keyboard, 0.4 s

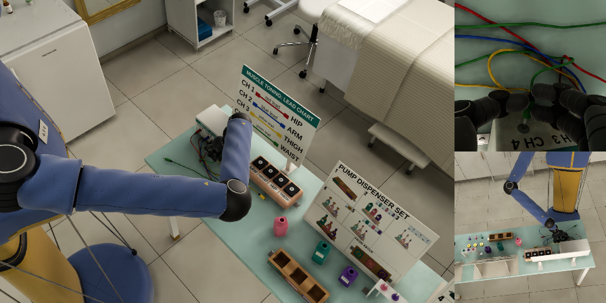R -36 1476 1068, -23 94 25, -76 -34 55, 1, tips 0 -13 158, 15 10 160, -15 11 161. Base. Camera 2337, 0 80 60, 100 0 0

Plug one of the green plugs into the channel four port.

> d6 w6 x1
